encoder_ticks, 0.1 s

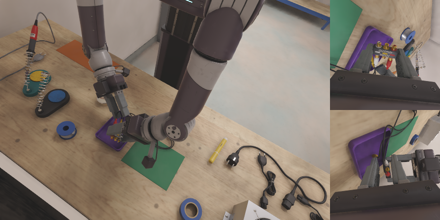R joints -15 68 37 72 130 52 -123, 469 61 61, 36 72 -59, -30 69 66, 28. L joints 9 86 2 74 79 47 127, 532 101 59, 18 -70 -70, 39 -60 70, 50. Torso joints 908. Camera 749 288 588, -58 -17 -79, -50 85 18
1877,2827,2473,2864,3528,2644,648,28,2149,3029,2067,2893,2943,2580,3498,50,908

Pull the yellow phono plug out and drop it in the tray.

1900,2787,2495,2903,3517,2658,628,28,2149,3028,2067,2894,2944,2580,3497,40,908
